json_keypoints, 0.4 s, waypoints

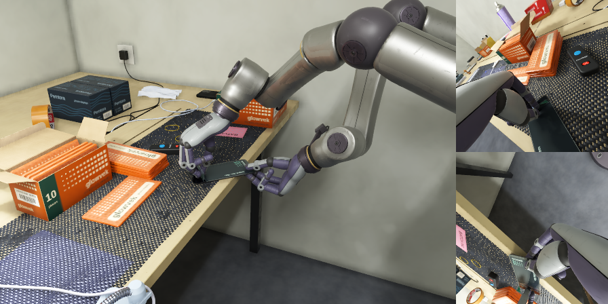R 618 77 0, 99 17 -3, -1 -11 -99, 0, tips 17 44 136, 23 57 138, 5 56 138, -11 28 71. L 714 169 21, -1 -1 -100, -64 -76 1, 0, tips 17 -43 137, 23 -58 138, 6 -58 137, -11 -31 89. Camera 255 823 469, 45 -77 -45, -87 -50 0
{"right": {"points": [499.6, 57.1, 3.7, 617.9, 78.2, 9.9, 617.7, 76.1, -10.0], "thumb": [16.6, 43.6, 136.3], "index": [22.9, 56.8, 137.5], "middle": [5.5, 55.7, 138.0], "ring": [-11.0, 27.5, 70.9]}, "left": {"points": [714.6, 169.7, 140.6, 707.1, 161.4, 20.7, 720.0, 176.7, 20.5], "thumb": [16.5, -42.9, 136.7], "index": [23.0, -58.0, 138.1], "middle": [5.5, -57.9, 137.4], "ring": [-10.9, -30.6, 88.5]}}

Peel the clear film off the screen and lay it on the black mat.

{"right": {"points": [499.6, 57.1, 3.7, 618.0, 78.2, 9.9, 617.7, 76.1, -10.0], "thumb": [18.4, 77.8, 119.3], "index": [21.0, 33.4, 125.6], "middle": [5.5, 40.7, 128.0], "ring": [-10.9, 27.5, 70.7]}, "left": {"points": [714.5, 169.6, 140.5, 707.0, 161.3, 20.6, 719.9, 176.6, 20.4], "thumb": [21.6, -80.4, 116.5], "index": [21.0, -37.9, 128.0], "middle": [5.5, -40.4, 126.8], "ring": [-10.8, -28.3, 80.1]}}
